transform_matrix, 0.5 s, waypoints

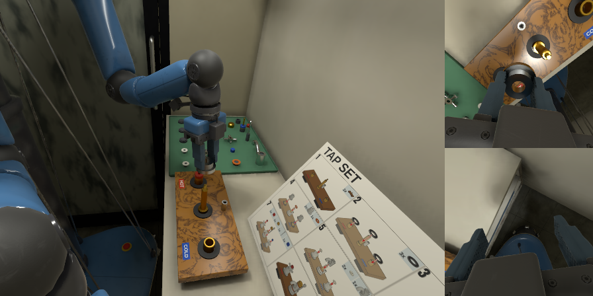R 344 -463 133, 18 -17 -97, -68 -73 0, 94. L 441 -59 169, 8 -7 -99, -68 -73 0, 36. Base. Camera 433 -507 511, 8 83 -56, 99 -2 11
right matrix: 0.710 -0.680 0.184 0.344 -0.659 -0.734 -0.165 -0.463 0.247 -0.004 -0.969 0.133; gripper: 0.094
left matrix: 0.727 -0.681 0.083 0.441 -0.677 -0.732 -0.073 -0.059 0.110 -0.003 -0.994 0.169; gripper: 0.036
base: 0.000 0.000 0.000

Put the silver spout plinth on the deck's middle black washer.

right matrix: 0.710 -0.679 0.184 0.344 -0.659 -0.734 -0.165 -0.463 0.247 -0.004 -0.969 0.132
left matrix: 0.740 -0.670 0.063 0.443 -0.668 -0.742 -0.052 -0.113 0.082 -0.004 -0.997 0.169; gripper: 0.026
